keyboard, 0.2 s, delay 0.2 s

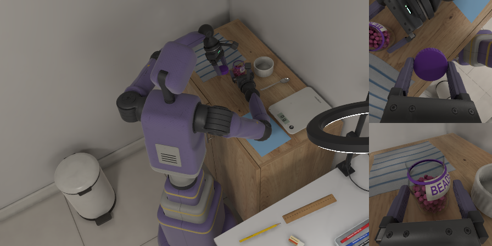R 63 1416 1326, -22 14 96, 97 0 23, 68. L -15 1314 1254, 29 92 -29, -45 -13 -88, 50. Camera 1463, -11 80 60, 99 13 0

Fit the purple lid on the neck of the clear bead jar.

R> a1 w3 L> x10
